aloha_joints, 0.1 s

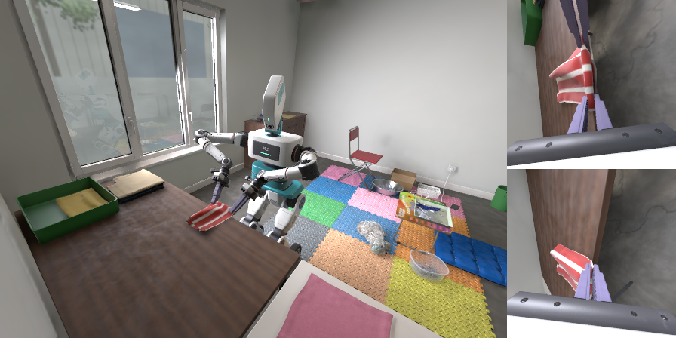R joints 99 48 -120 135 -156 60 15, 483 -115 779, 71 26 -66, -68 0 -73, 6. L joints 101 28 -120 129 -152 67 28, 482 33 778, 71 -26 -66, -68 -1 -73, 15. Torso joints 212. Base. Camera 1193 696 1478, -73 -55 -41, -61 79 3
[1.759, 0.481, -2.094, 2.248, -2.659, 1.162, 0.489, 0.12, 1.722, 0.836, -2.094, 2.348, -2.725, 1.042, 0.268, 0.05, 0.212, 0.000, 0.000, 0.000]

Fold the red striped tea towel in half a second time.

[1.758, 0.480, -2.094, 2.246, -2.660, 1.162, 0.490, 0.08, 1.719, 0.836, -2.095, 2.346, -2.729, 1.041, 0.269, 0.03, 0.212, 0.000, 0.000, 0.000]
